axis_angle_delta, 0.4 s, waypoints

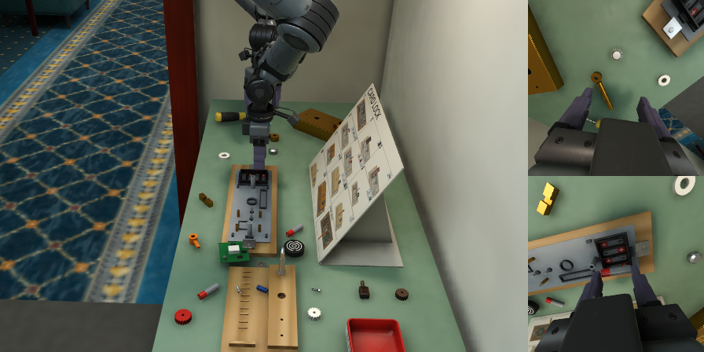R 209 27 83, 0 0 -100, 4 100 0, 49. L 210 247 132, 0 0 -100, -87 -50 0, 77. Base. Camera 230 -1237 849, -1 84 -54, 100 2 2

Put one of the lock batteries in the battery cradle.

right position: -0.2 0.3 -1.3; rotation: -0.01 0.01 1.00 2.1; gripper: 4.1
left position: 0.0 -0.1 0.0; rotation: -0.96 -0.22 -0.18 0.1
base: 0.0 0.0 0.0
